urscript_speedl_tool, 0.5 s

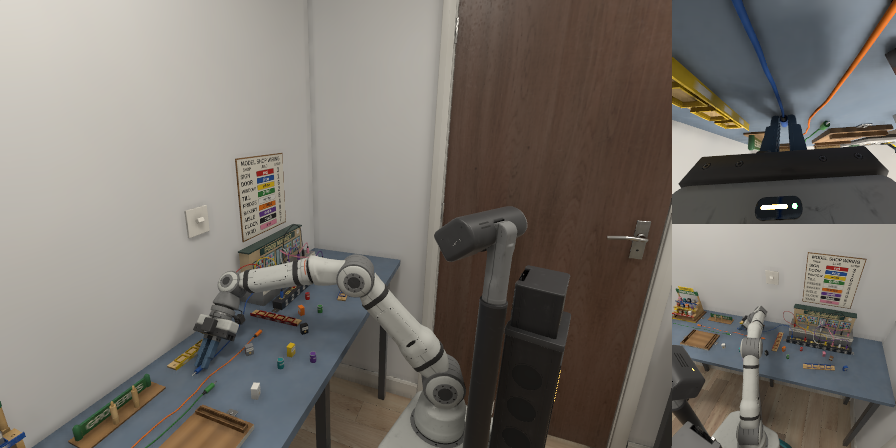R -367 607 778, -25 72 -65, 93 0 -36, 11. Base. Camera 622, 0 27 96, 100 1 0

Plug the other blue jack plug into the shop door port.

speedl(in_tool([-0.033, 0.000, -0.050, 0.04, 0.06, -0.12]), a=5)
rq_move(255)
set_base([0.000, 0.000, 0.000])
